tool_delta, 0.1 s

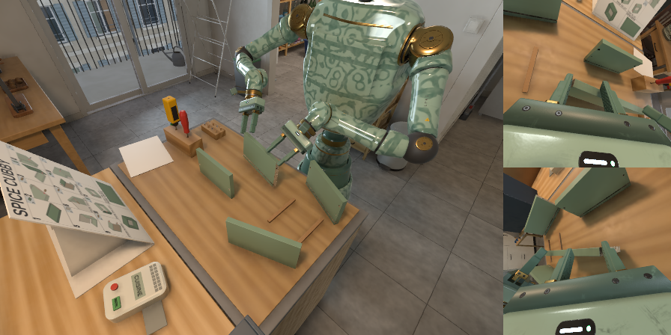R -18 542 794, -17 67 -72, -59 52 62, 52. L 78 543 638, -74 61 -29, -57 -33 75, 52. Base. Camera 704, 0 68 73, 100 1 0

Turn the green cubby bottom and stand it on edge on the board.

R480492507502499504498 L484497499495502501498 B500500500
